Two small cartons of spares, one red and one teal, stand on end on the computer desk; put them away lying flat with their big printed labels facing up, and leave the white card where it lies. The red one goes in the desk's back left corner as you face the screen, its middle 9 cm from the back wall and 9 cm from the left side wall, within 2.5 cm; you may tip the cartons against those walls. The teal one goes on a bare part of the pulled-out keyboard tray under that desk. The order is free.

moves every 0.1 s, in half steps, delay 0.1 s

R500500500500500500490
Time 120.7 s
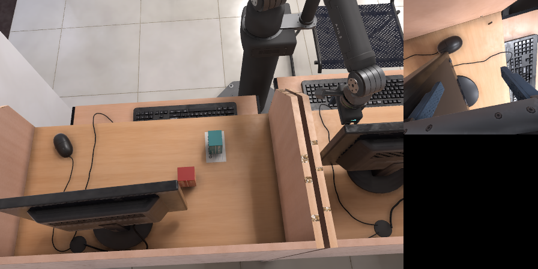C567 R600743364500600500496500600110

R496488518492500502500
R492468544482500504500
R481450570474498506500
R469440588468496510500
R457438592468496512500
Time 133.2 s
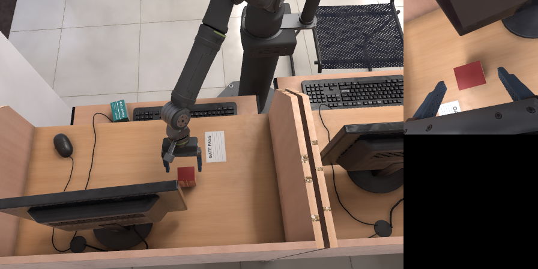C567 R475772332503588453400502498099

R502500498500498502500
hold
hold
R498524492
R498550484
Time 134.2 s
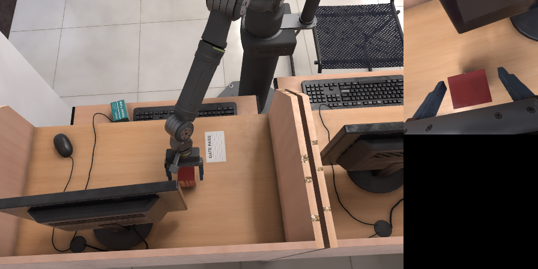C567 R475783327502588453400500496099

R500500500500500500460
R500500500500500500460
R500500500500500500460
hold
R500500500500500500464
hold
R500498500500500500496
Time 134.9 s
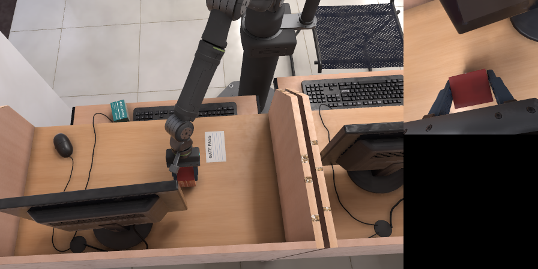C567 R475783327502588453400500496060

R500484500
R500468500
R500460500
R500460500
R500474500
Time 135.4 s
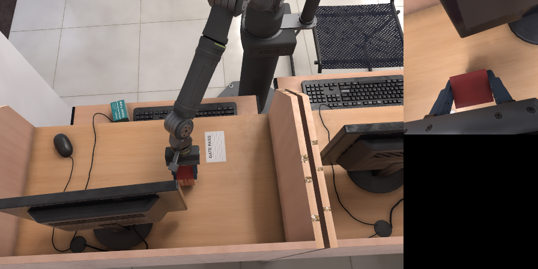C567 R475778328502588453400500496059

hold
hold
R524476490492498494500
R554456479484496490500
R588464467476494486500
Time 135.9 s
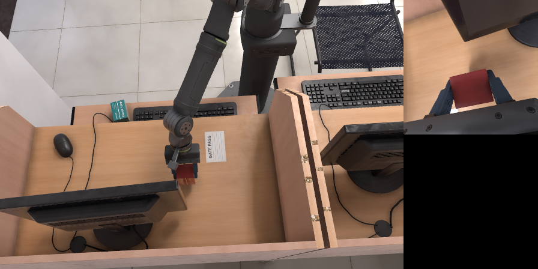C567 R477773327504587451400502496059

R612488457470490482500
R621500453468488484500
R617508453470490486500
R610510455472494488500
R604510455472498490500
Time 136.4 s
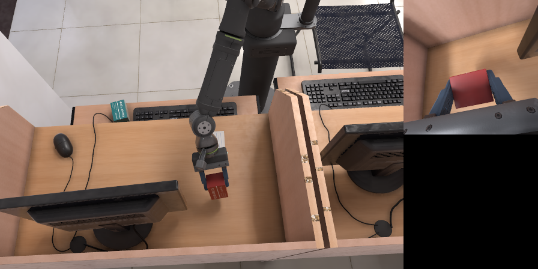C567 R506769315519571432402513486059

R599510443472498496500
R593510429472496502500
R577504421472492506500
R559500425474488508500
R532500454484492506500
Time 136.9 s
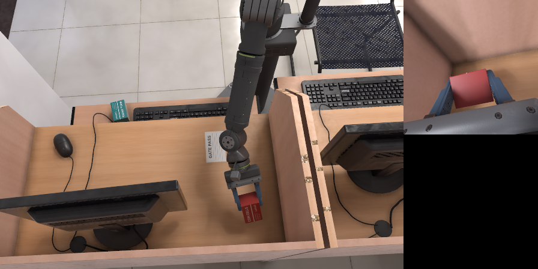C567 R531771297524550417403510478059

R512498484
hold
hold
R512510480492496502500
R526520462486494504500
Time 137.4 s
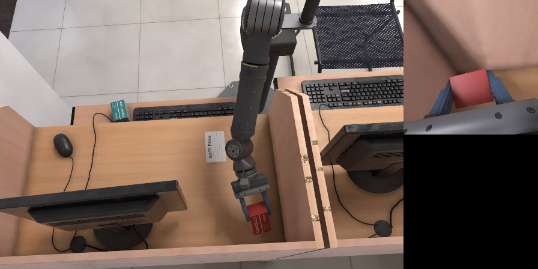C567 R536771292525545414403506474059

R524534466488496504500
R512538482492498502500
R504536494
R502530500502500502500
R496522514510500504500
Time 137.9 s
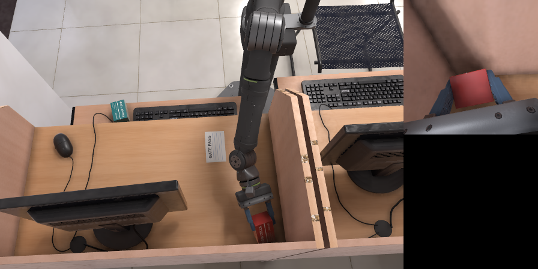C567 R540779285527539412404501471059

R492522528520498506500
R488530538530500508500
R490532536532500508500
R490534530530500508500
R492536526530500508500
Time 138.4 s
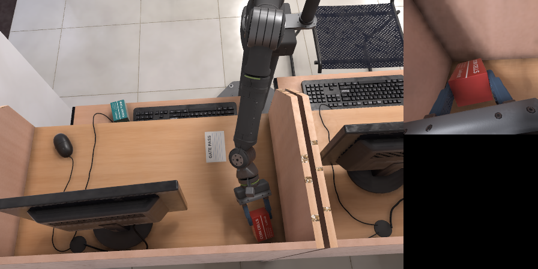C567 R538785291525554420404500470059

R494536518528500508500
R494530508524500508500
R494526504520500506500
R496524502518502506500
R498518502512502504500
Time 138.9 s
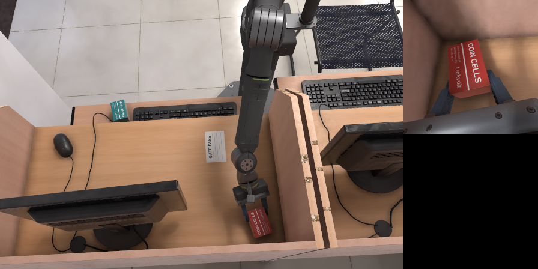C567 R536793295521572434405500470059

hold
hold
R500504502502500500515
hold
hold
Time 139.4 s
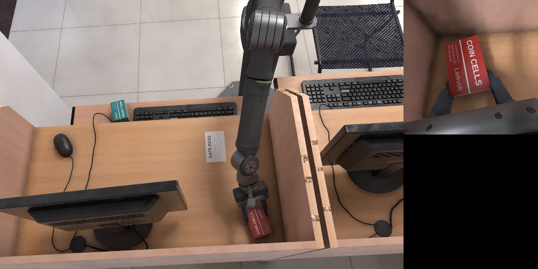C567 R536795295519576438404500471059

hold
R500494502
R498468508498500500500
R496442516
R494426522
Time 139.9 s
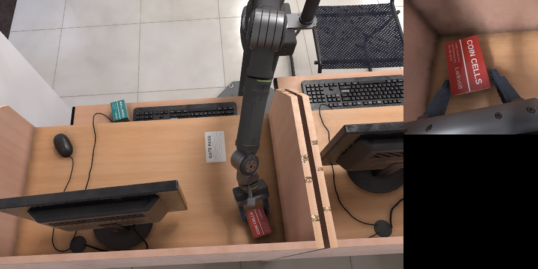C567 R536792296519576438404500471074

R494422526500500498526
R492420526
R492422524
R492434520
R494446518
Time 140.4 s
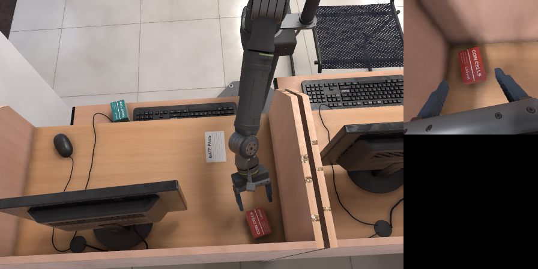C567 R534771303519575437404501471099

R498470510
hold
hold
hold
hold
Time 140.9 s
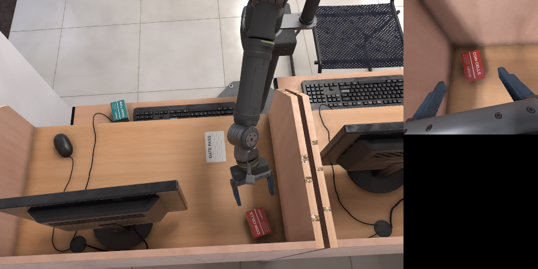C567 R533764305519575437404501471100

hold
hold
hold
hold
hold
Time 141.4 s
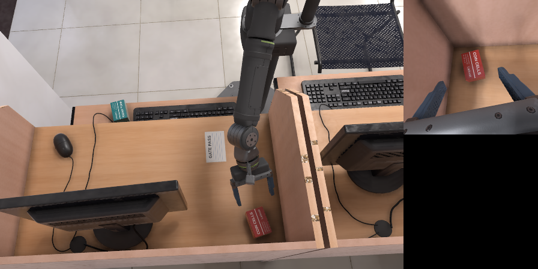C567 R533764305519575437404501471100

done
